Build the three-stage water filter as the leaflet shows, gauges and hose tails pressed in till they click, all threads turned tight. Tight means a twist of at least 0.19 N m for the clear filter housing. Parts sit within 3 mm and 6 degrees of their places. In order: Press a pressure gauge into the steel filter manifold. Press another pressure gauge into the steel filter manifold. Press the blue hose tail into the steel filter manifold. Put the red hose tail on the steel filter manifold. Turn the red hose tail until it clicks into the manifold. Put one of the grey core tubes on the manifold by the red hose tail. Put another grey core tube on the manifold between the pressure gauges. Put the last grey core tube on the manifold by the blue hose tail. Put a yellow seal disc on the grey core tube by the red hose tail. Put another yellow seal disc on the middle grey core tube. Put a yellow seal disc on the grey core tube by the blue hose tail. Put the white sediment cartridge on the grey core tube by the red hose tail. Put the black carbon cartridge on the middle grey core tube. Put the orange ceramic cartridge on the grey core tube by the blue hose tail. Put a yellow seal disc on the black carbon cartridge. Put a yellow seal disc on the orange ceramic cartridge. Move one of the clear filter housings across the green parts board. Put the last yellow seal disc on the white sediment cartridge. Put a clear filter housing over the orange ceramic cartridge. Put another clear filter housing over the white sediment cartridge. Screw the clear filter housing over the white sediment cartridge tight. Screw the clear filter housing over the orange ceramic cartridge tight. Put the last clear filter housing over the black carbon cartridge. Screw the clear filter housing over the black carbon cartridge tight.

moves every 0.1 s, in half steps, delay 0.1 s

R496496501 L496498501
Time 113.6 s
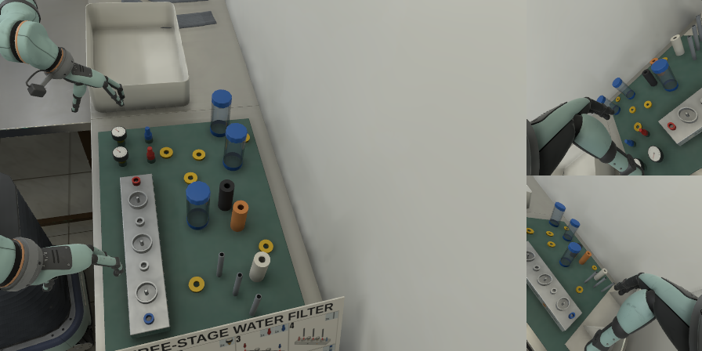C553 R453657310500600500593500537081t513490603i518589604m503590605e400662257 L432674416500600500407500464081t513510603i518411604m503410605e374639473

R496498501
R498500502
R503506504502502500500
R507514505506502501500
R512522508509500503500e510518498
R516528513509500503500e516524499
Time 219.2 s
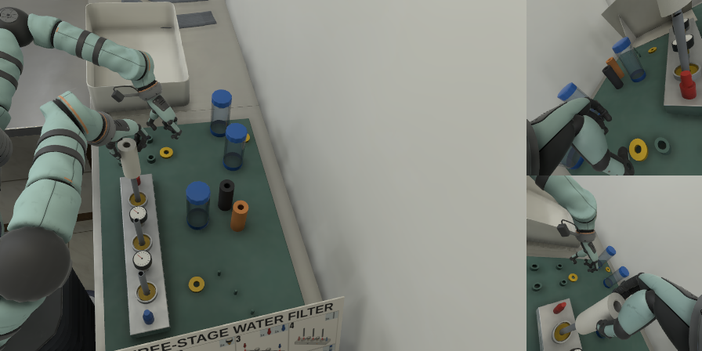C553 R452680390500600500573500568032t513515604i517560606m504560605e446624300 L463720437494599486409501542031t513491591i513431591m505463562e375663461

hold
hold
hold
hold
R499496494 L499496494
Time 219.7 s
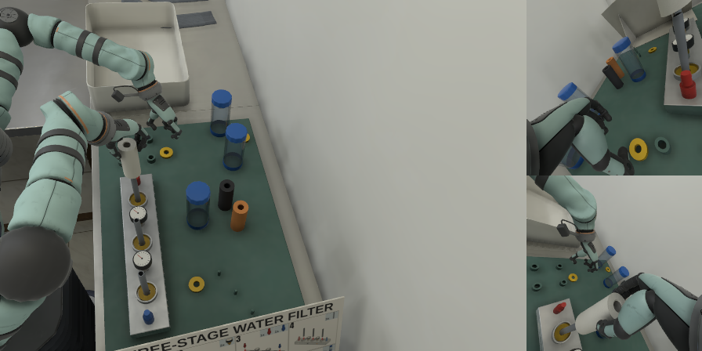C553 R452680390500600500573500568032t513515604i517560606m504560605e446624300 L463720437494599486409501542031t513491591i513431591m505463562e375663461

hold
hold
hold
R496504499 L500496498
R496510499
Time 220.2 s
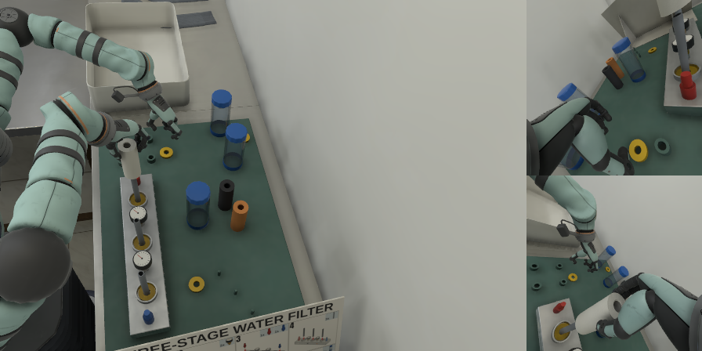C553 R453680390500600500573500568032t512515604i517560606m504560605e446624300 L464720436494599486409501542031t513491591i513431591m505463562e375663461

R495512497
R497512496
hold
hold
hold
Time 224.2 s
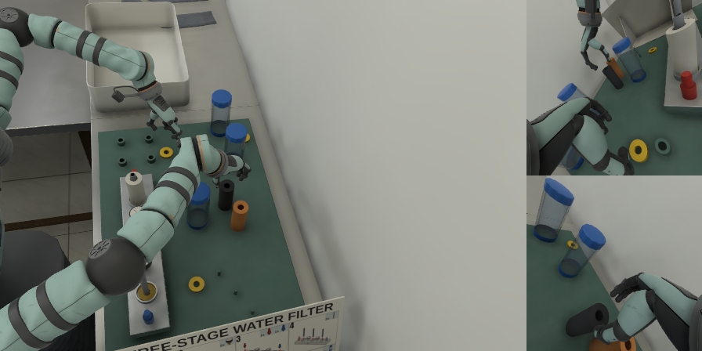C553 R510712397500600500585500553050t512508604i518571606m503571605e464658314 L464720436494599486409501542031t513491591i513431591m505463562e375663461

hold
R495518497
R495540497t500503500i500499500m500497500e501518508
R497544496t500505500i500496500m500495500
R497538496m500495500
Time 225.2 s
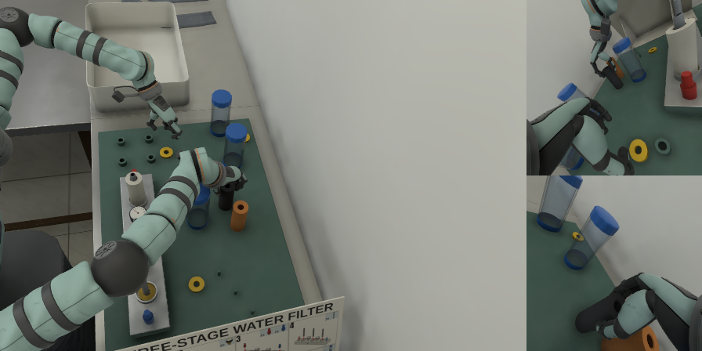C553 R509722397500600500585500552036t512514605i518564606m504563605e465662315 L464720436494599486409501542031t513491591i513431591m505463562e375663461

Rt500501500i500498500m500499500
R497494496t501506499i500496499m500499499
R497488496t501512498i500493498m500498499
R497472496t501515497i500491498m500496499
R497452496m500496499
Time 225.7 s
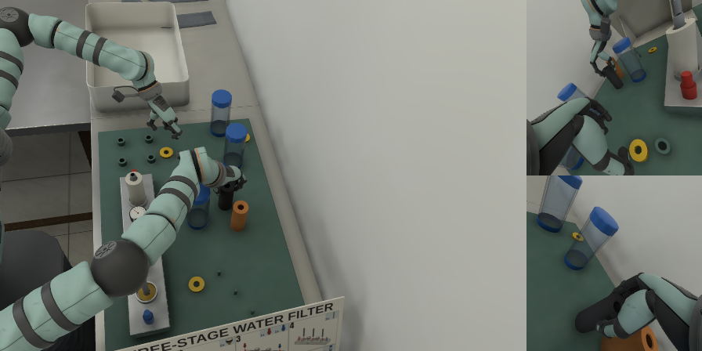C553 R509722397500600500585500552033t513515605i518561606m503561605e465662315 L464720436494599486409501542031t513491591i513431591m505463562e375663461

R497428496t501515497i499490498m500494499
R497408494
R493398493
R490394490e480460501
R485394486
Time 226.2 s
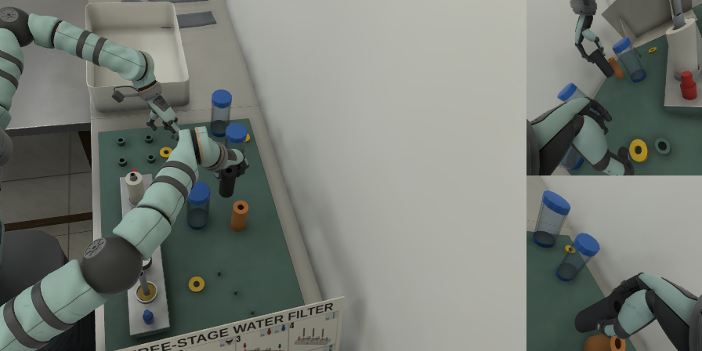C553 R509702397500600500585500552032t512516604i518561605m503560606e463654313 L464720436494599486409501542031t513491591i513431591m505463562e375663461

R481394481
R471398474
R464404466
R450418456
R436436448e482442444
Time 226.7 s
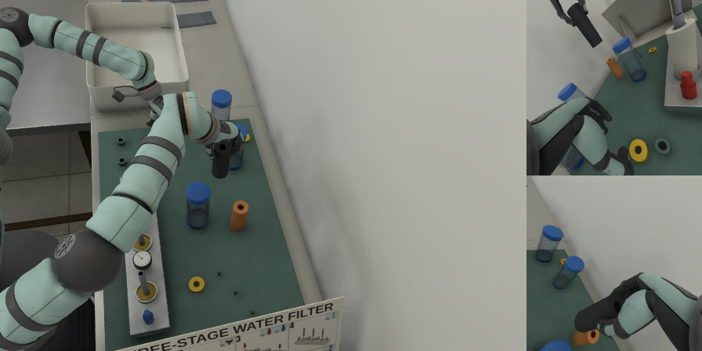C553 R501672390500600501585500553032t512516604i518561605m503560606e457637305 L464720436494599486409501542031t513491591i513431591m505463562e375663461

R425458440e482444432
R418480437e482452428
R416502435
R416518437
R419530439
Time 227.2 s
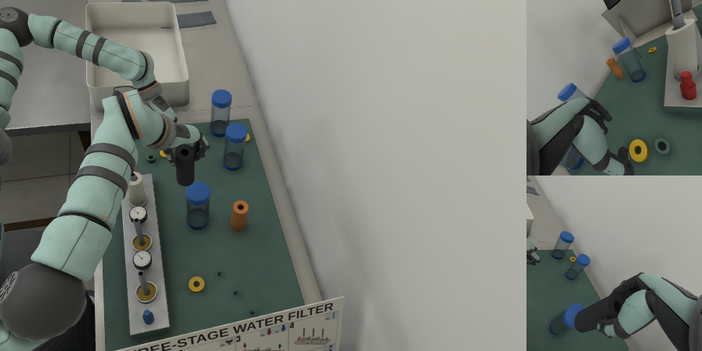C553 R481666374501600501585499553032t512516604i518561605m503560606e451623284 L464720436494599486409501542031t513491591i513431591m505463562e375663461

R421538442
R428540447
R436540456e503502471
R457538473
R480532487
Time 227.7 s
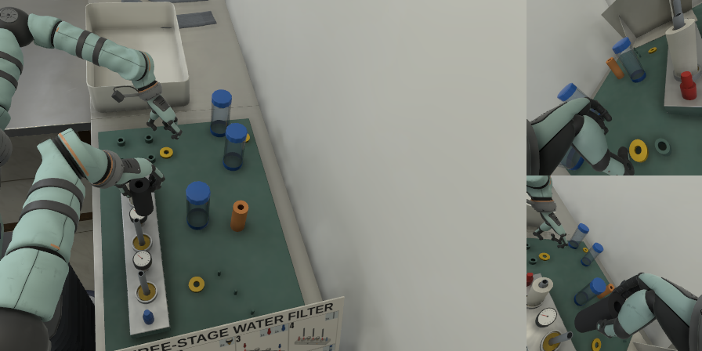C553 R462677361501600501585499552032t512516604i518561605m503560606e449621273 L464720436494599486409501542031t513491591i513431591m505463562e375663461

R491518493
hold
hold
R497496496500500502500 L497494496
hold
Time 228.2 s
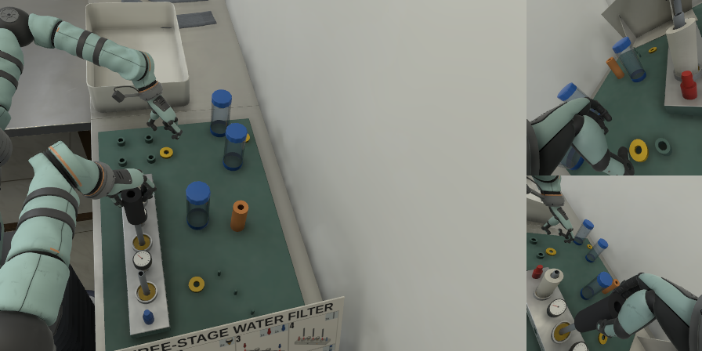C553 R460680360500600500585500552032t512516604i518561605m503560606e449621273 L464720436494599486409501542031t513491591i513431591m505463562e375663461

R500498498500500500500
hold
hold
R499502494
R499508492
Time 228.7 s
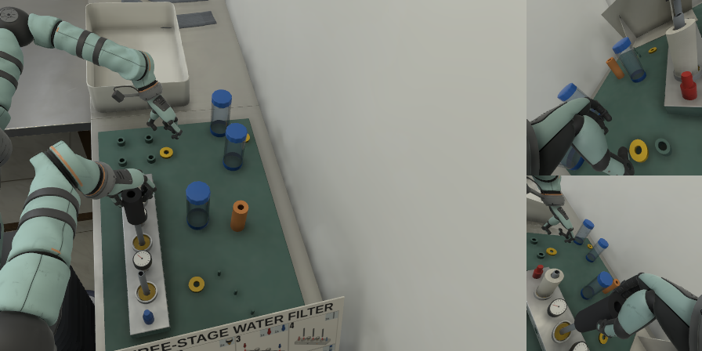C553 R460680360500600500585500552032t512516604i518561605m503560606e450622273 L464720436494599486409501542031t513491591i513431591m505463562e375663461

R499512494
R499512496
R499506496
hold
hold
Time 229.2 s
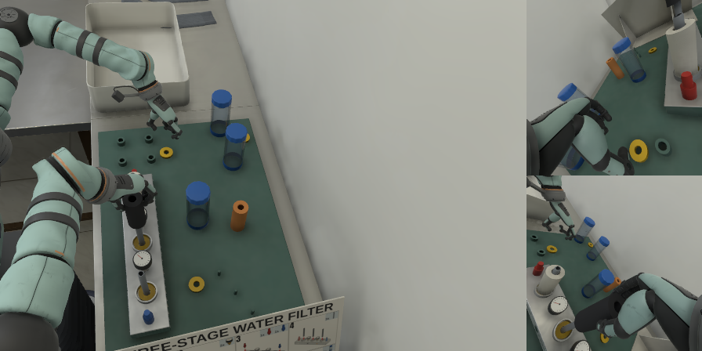C553 R461684359500600500585500552032t512516604i518561605m503560606e451622273 L464720436494599486409501542031t513491591i513431591m505463562e375663461

R498516498
R498540498
R498560498
R500572498
R499576496
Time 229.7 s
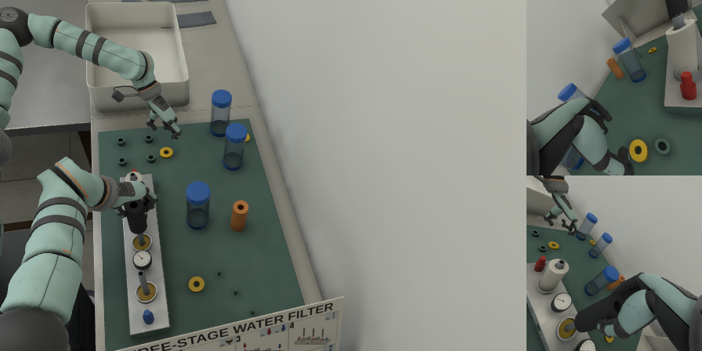C553 R460694359500600500585500552032t512516604i518561605m503560606e454626277 L464720436494599486409501542031t513491591i513431591m505463562e375663461

R497572496
R497558496
R497542496t501511498i500492498m500496498
R497524496t500504500i500497500m500499500
R498510498t500499500i500501500m500501500
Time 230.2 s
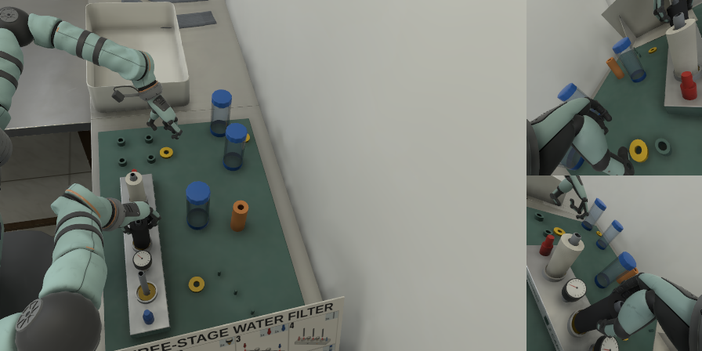C553 R460710359500600500585500553032t512516604i518561605m503560606e459631283 L464720436494599486409501542031t513491591i513431591m505463562e375663461

Rt500499500i500502500m500502500
R499498496t500498500i500502500m500502500
Rt500498500i500503500m500503500
R500494498t500495500i500506500m500507500
R498472498t500493500i500507500m500509500
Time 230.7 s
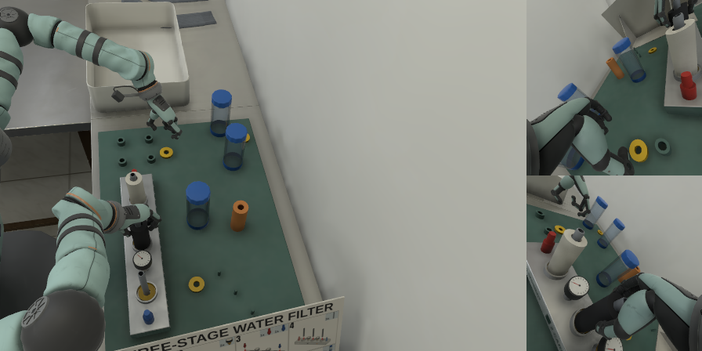C553 R460712359500600500585500552037t512513605i518563606m503562606e459632283 L464720436494599486409501542031t513491591i513431591m505463562e375663461

R498448498t501496500
R501424496500502500500
R511412496500504500500m500501500
R545426500500510500500
R578450505500518500500
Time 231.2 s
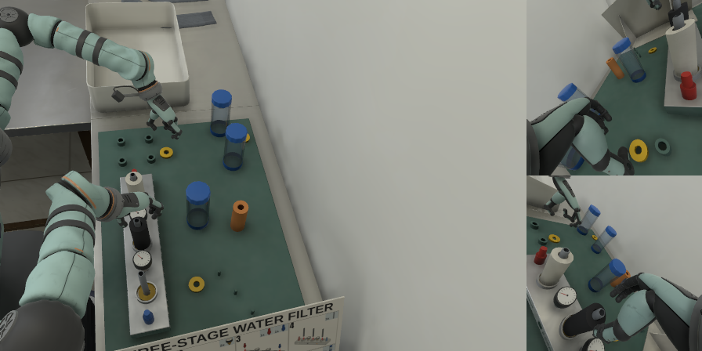C553 R463695359500600500586500550050t513508605i518570606m503571605e454626276 L464720436494599486409501542031t513491591i513431591m505463562e375663461

R595476510500522500500
R600492517500524498500
R599506522500526498500
R594516527502526498500
R591524531502524498500
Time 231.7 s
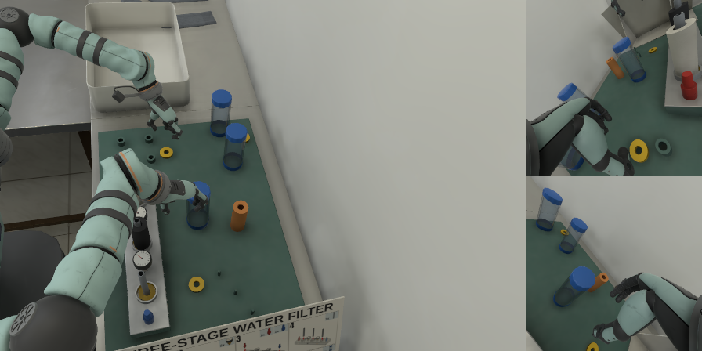C553 R487691363499600500595502532050t513508605i518570606m503571605e458630282 L464720436494599486409501542031t513491591i513431591m505463562e375663461

R589530536501524496500
R586538542501524496500
R579544545500522498500
R565548546500516498500
R550548542501510496500
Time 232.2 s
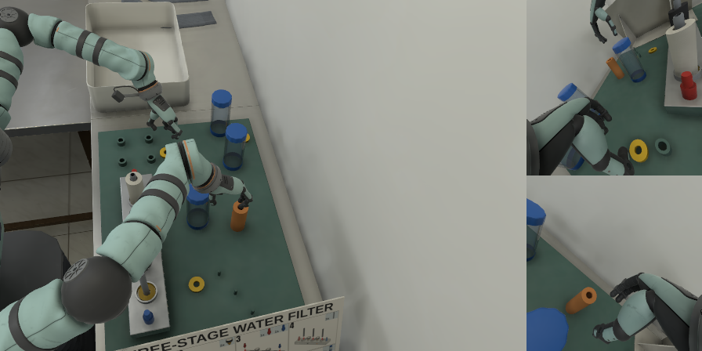C553 R513702376498600499600502509050t513508605i518570606m503571605e464648306 L464720436494599486409501542031t513491591i513431591m505463562e375663461

R529544528501506496500
R510538512
R500522502
hold
hold
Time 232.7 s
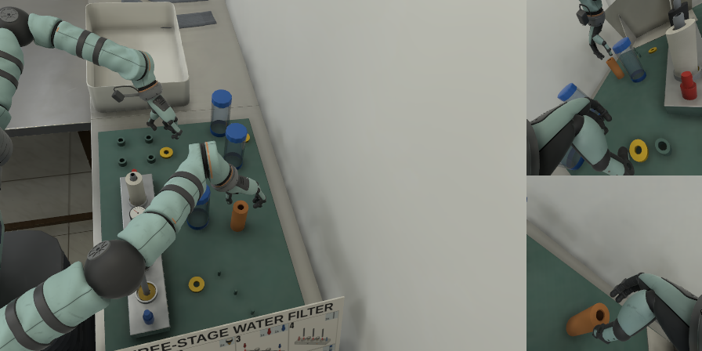C553 R519712382500600500600500505050t513508605i518570606m503571605e464656312 L464720436494599486409501542031t513491591i513431591m505463562e375663461

hold
R498520498 L498514498
R498542498t500503500i500498500m500497500 L498534498
R498546498t500505500i500496500m500495500 L499554496
R497538496i500496500m500495500e501518508 L499564496
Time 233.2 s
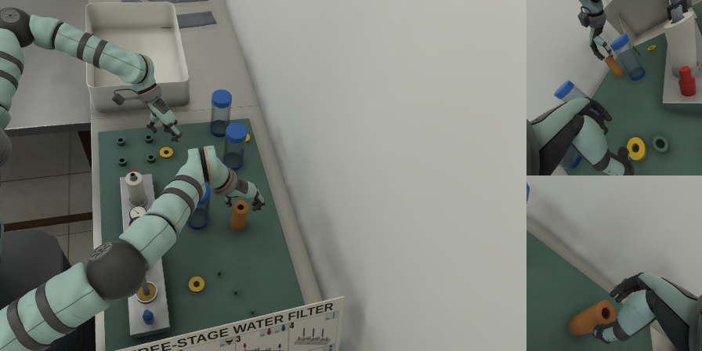C553 R519717382500600500600500505049t513508605i518570606m503570606e465658312 L464724436494599486409501542031t513491591i513431591m505463562e375664462

R497522496t500505500i500495500m500495500 L498558498e524508500
Rt500504500i500495500m500494500 L496540499e520506501
Rt500504500i500495500m500494500 L497518496
Rt500504500i500494500m500494500
Rt500499500i500494500m500499500
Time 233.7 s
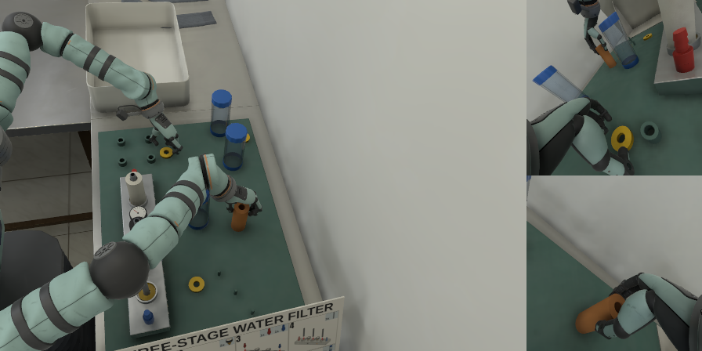C553 R519722382500600500600500505035t513514605i518563606m503562606e465660313 L464738436494599486409501542031t513491591i513431591m505463562e379666462

Rt500502499i500498499m500499499
R497494496t500508499i500496499m501497499
R497488496t500513498i499495499m501496499
R495474493t500510499i499496499m500497499
R490460488t500510499i499495499m500496499
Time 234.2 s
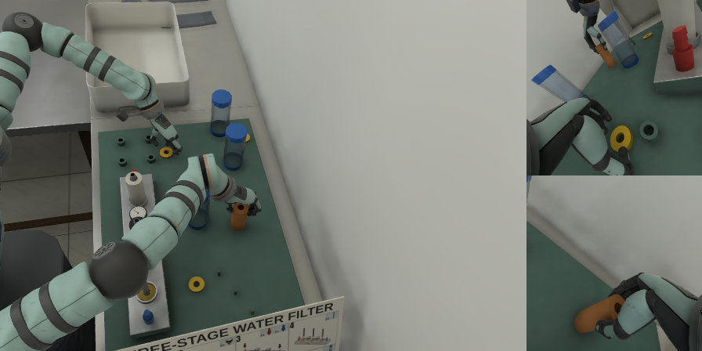C553 R519722382500600500600500505033t513515604i518561605m503561605e465660313 L464738436494599486409501542031t513491591i513431591m505463562e379666462

R477446471i500494499
R466438453502502500500t501511498i500493499
R455436441t501512498m500495499
R448436436500504502500t501514497i499492498
R446436434498506502500t501513497
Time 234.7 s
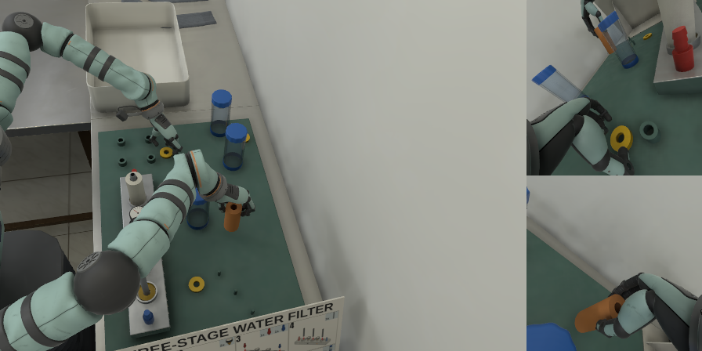C553 R512708373501600501600499505033t513516605i518561606m503561605e464645301 L464738436494599486409501542031t513491591i513431591m505463562e379666462

R445438436m501495498
R445442436498504502500
R443442437500506502500
R440442435500506502500
R438444435498504502500
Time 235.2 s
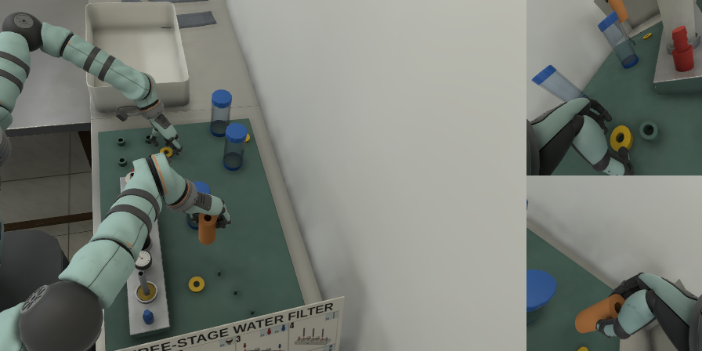C553 R496691354501600501600499500032t513516604i517560605m503561605e455626280 L464738436494599486409501542031t513491591i513431591m505463562e379666462

R437446438498504500500
R435448438498506500500e468478441
R431454439e485498436
R431460439498502502500e493508434
R434476444498502502500e497510446
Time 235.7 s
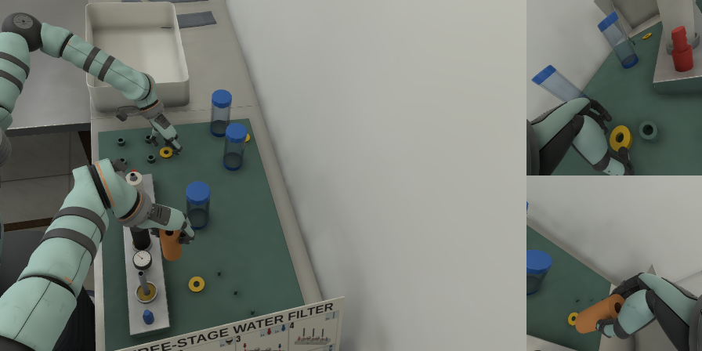C553 R480679339501600501600499496032t513516604i517560605m503561605e448621265 L463738436494599486409501542031t513491591i513431591m505463562e379667462

R441494453e495508460
R463510472e499506480
R482522487
R493516495
R498504498
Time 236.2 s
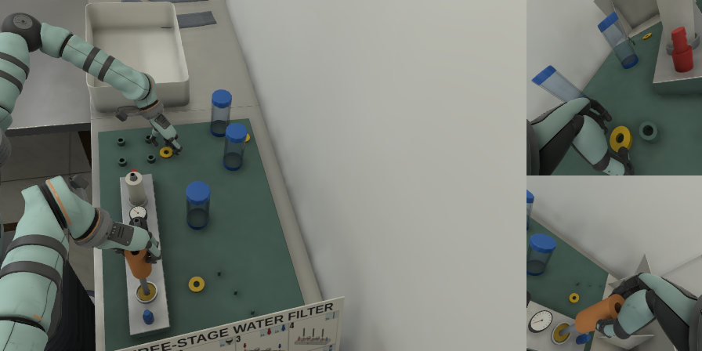C553 R468679329501600500600499495032t513516604i518560605m503561605e447623256 L463738436494599486409501542031t513491591i513431591m505463562e379667462

hold
hold
hold
hold
hold
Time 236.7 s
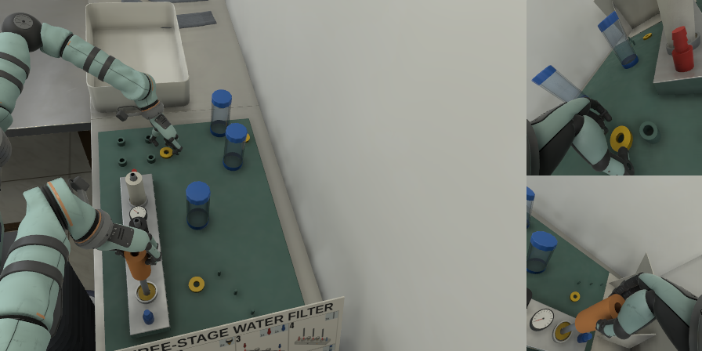C553 R468680329500600500600500495032t513516604i518560605m503561605e447623256 L464738436494599486409501542031t513491591i513431591m505463562e379667462

hold
R499504494 L500508500
R497510492 L500520502t500498499i500503500
R497512494 L500524500t501496499i501505500
R499510496 L500518498
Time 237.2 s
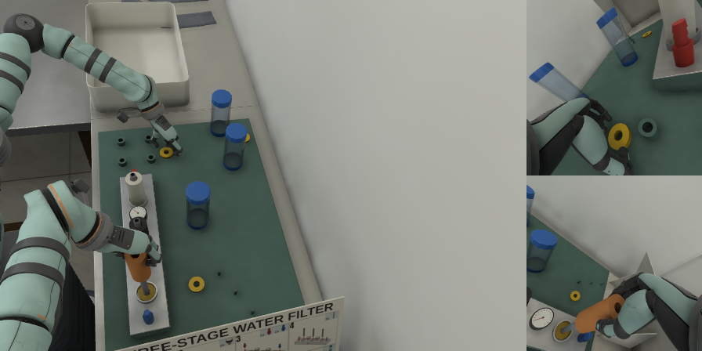C553 R468682329500600500600500495032t513516604i518560605m503561605e448624256 L464740437494599486409501543031t513491591i513431591m505463562e380668462

Rt500512498i500493499m500495499 L498510498t501495500i501505500
R497500496 Lt500496500i500505500
Lt500496500i500505500
Li500505500
Lt500499500i500501499
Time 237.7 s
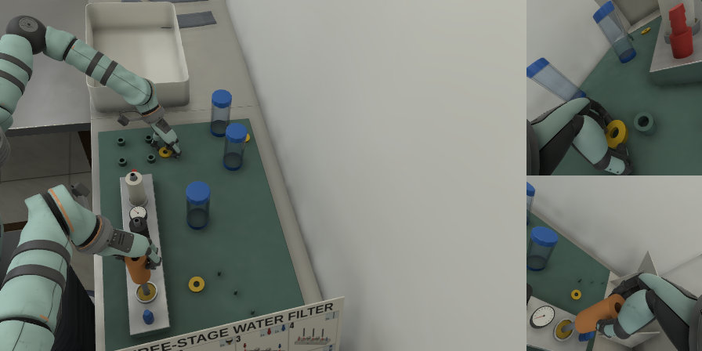C553 R468684328500600500600500495032t513516604i518560605m503561605e448624256 L464743437494599486409501542023t513486590i514438592m505463562e381669462

R500496498 Lt500497500i501503499m500500499
R498498498 L500496498t500494499i501506498m500500497
R498516498 L499478496500502500500
R500538498 L502456489t500493499i501508498m500500497
R499558496 L507434468500502500500t500496499i501506498m500500497
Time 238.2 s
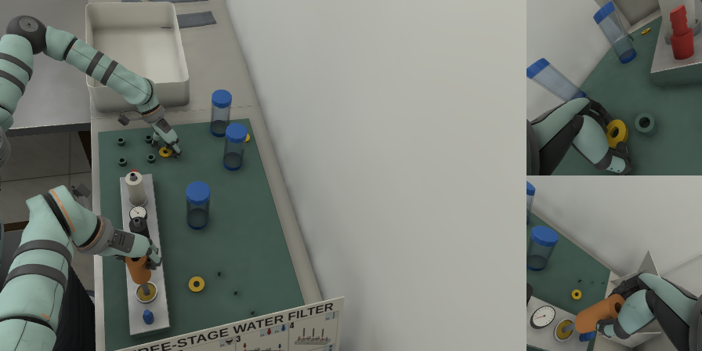C553 R468686329500600500600500495032t513516604i518560606m503561605e449624256 L464742437494599486410500543021t514485590i514439591m505463560e381668462

R497572496 L509422448500504500500t500498499i501504499e507474493
R497576496 L511422431500506500500i501505499m500500497
R498572498 L513426421500506500500t500497499
R498558498 L510432413500508500500t500496499i501507498m500500498
R498542498t500509499i500495499m500496499 L507434412500508500500t500495499m500500498
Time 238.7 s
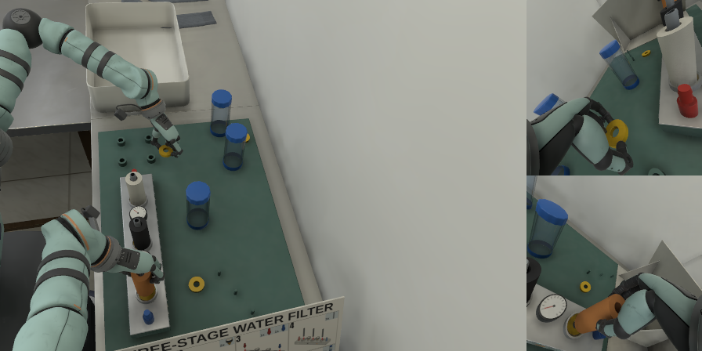C553 R468705329500600500600500495032t513516604i518560606m503561605e457630263 L467723422494599487411501546021t514484590i514439592m505463556e382662461

R497524496t500503500i500498500m500499500 L503436408500508500500i501508497
R497508496t500499500i500501500m500501500 L500438407500508500500t500494498i501509497m500499498
R497500496t500499500i500502500m500502500 L496442405498508500500e543468478
Rt500498500i500502500m500502500 L494446404498508500500
Rt500498500i500503500m500503500 L489450402500506500500
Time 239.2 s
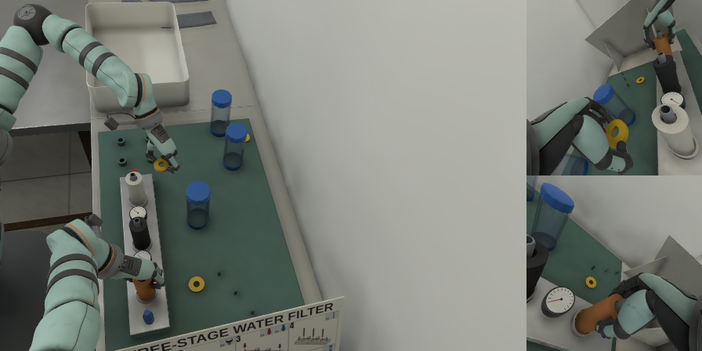C553 R468712329500600500600500495035t513514605i518562606m503562606e459632266 L468706398492599487415500553021t514484591i514439592m505462553e392655457

R500494498t500495500i500507500m500506500 L485456399500506500500
R500472498t500494500i500508500m500508500 L481464398498508500500
R498444498t500496500 L477472398498508498500e546464458
R502420500m501503500 L472488407
R510406500 L470506420500504500500
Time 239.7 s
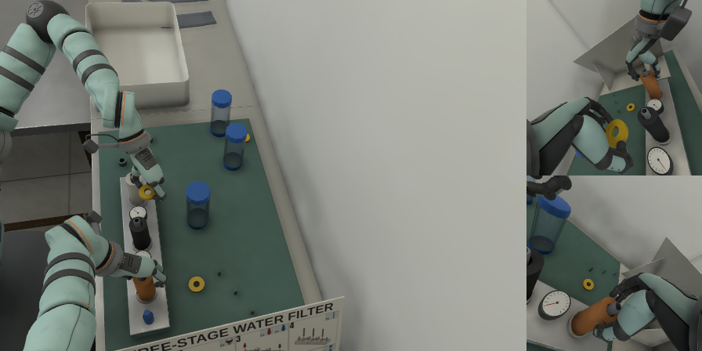C553 R468706329500600500600500495049t513509605i518570606m503570606e457630263 L464696370491599488419500559021t514484591i514439592m505462553e404645447

R531404503i499500500e483494470 L479520449
R554410507 L490528479
R568416509 L497520494t499495499i501508498
R572418508 Lt499498499i501505498
R570418504 Li501505499m500500501
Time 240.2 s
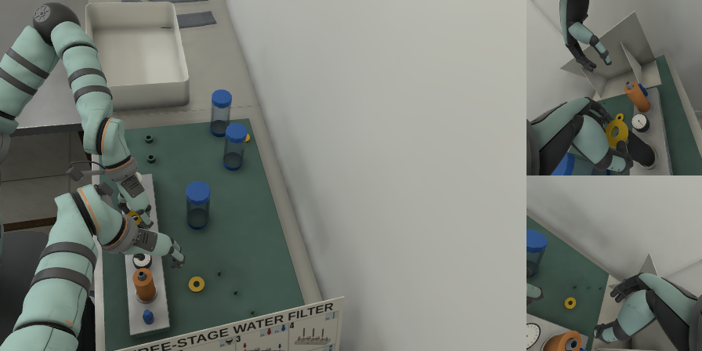C553 R482679330499600500600501495050t513508605i517571606m504570606e452627257 L460701358491599488420500560021t514484591i514439592m505462553e411642441

R565416503
R563418501 Lm500501502
R561424500
R552440497
R538460496
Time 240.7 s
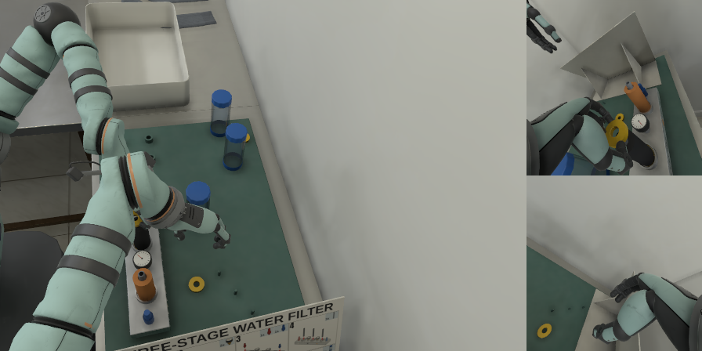C553 R500658331499600500600501496050t513508605i517571606m504570606e453627262 L460701358491599488420500560021t514484591i514439592m505463555e411642441

R520478497
hold
hold
hold
hold
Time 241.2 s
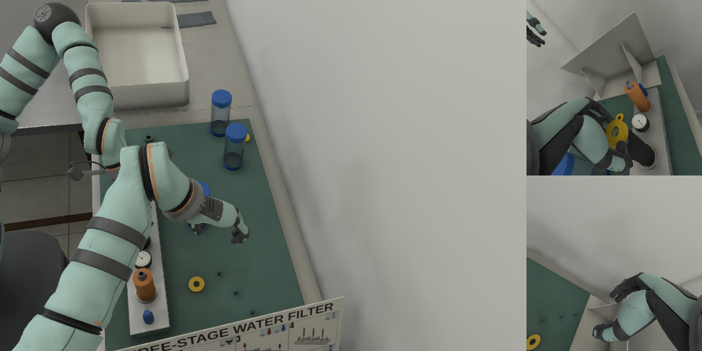C553 R504654331500600500600500495050t513508605i517571606m504570606e454627263 L460701358491599488420500560021t514484591i514439592m505463555e411642441

hold
R498498500 L498498500
R496498503 L498500502
hold
hold
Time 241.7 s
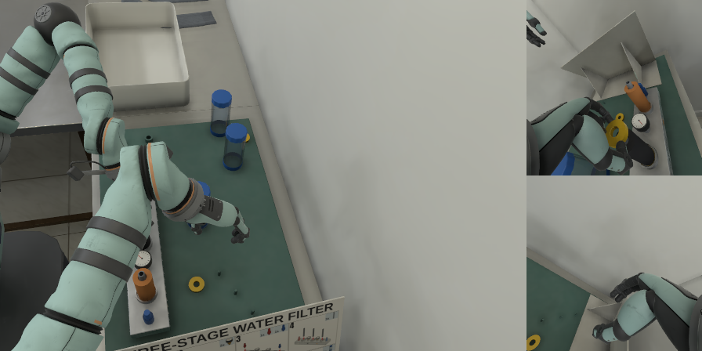C553 R504654331500600500600500495050t513508605i517571606m504570606e454627263 L460701359491599488420500560021t514484591i514439592m505463555e411643441

hold
L498502500
L496510501
L496512501
L498512500
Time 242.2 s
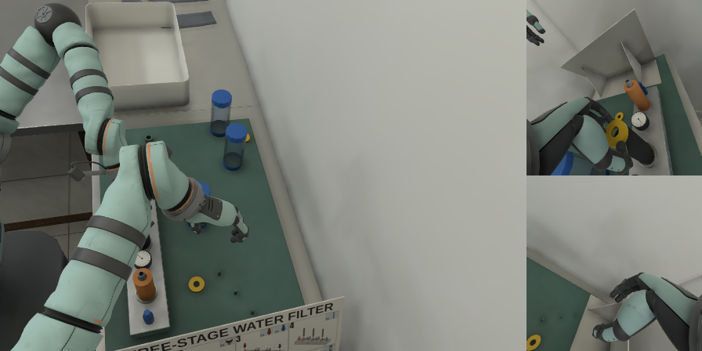C553 R504654331500600500600500495050t513508605i517571606m504570606e454627263 L460703359491599488420500560021t514484591i514439592m505463555e411643442

hold
L498500498
hold
hold
L498508498
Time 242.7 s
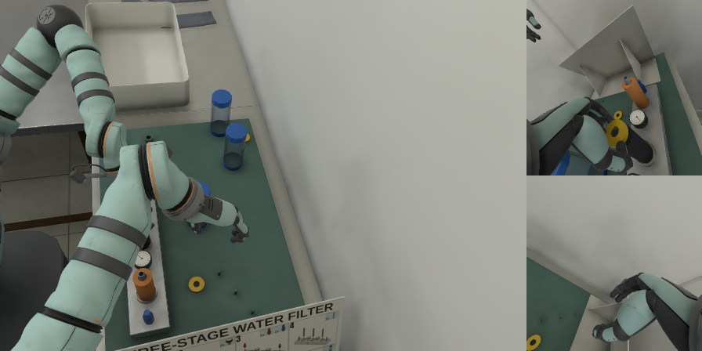C553 R504654331500600500600500495050t513508605i517571606m504570606e454627263 L460705359491599488420500560021t514484591i514439592m505463555e412644442

L498516498t499499500i500504499
L498512498t500499500i500501500
L498506500t500501500i500499500
Lt500501500i500499500
Lt500502500i500498500
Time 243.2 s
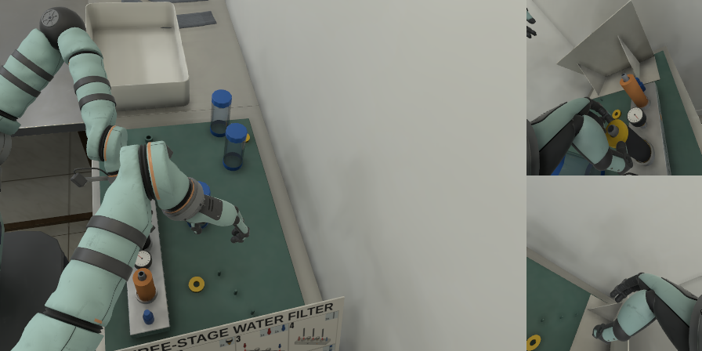C553 R504654331500600500600500495050t513508605i517571606m504570606e454627263 L460707359491599488420500560022t514485591i514438592m505463555e413645442

L498500498t499503500i500497500
L498496498t498506500i499493500m500500501
L498480498t499505500i499491500m500500504
L502460498i499494500m500500505
L520448486i499498500m500500505
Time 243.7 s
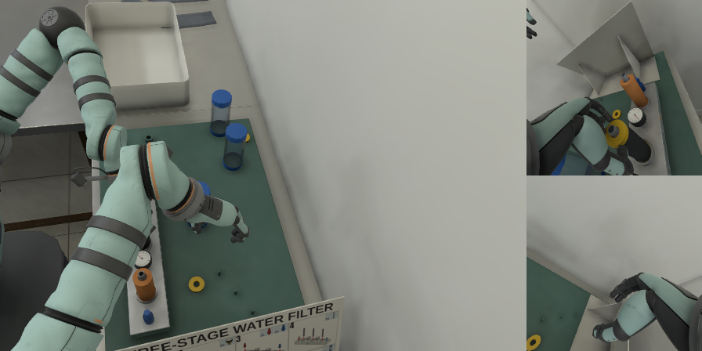C553 R504655331500600500600500495050t513508605i517571606m504570606e454627263 L460705359491599488420500560031t512490591i513430592m505463557e411644442

L540450471m500500504e525480467
L560478459i500501500
L573512453
L575540453
L570556456
